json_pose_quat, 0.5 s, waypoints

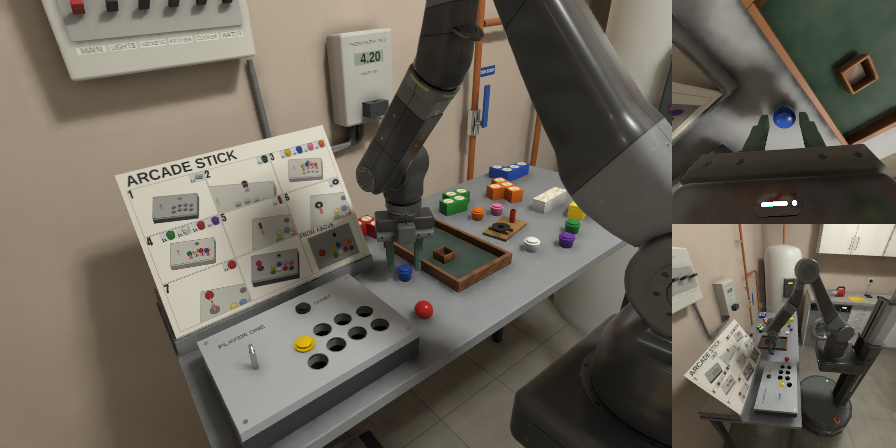R 509 6 835, 0 0 -100, -54 -84 0, 43. Base. Camera -24 470 1305, 77 -45 -46, -54 -84 -9
{"arm": {"position": [0.509, 0.006, 0.835], "rotation": [0.001, -0.959, 0.283, 0.000], "gripper": 0.043}, "base": [0.000, 0.000, 0.000]}

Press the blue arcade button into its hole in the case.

{"arm": {"position": [0.509, 0.006, 0.833], "gripper": 0.003}}
